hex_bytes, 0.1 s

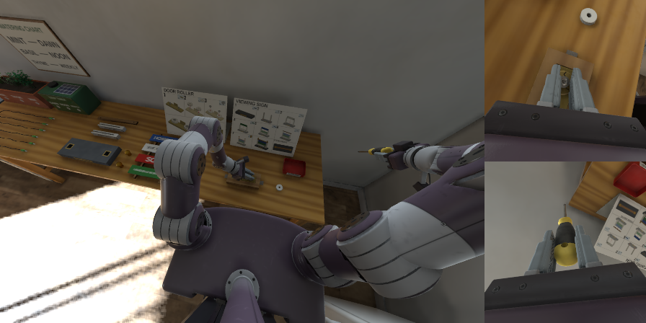R 516 488 327, 14 77 62, -90 36 -25, 31. L 49 813 396, 70 72 -1, -2 0 -100, 17. Base. Camera 879, 0 86 52, 100 0 0

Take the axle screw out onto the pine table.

800800800800800800C578018017FB800800800D93800800800
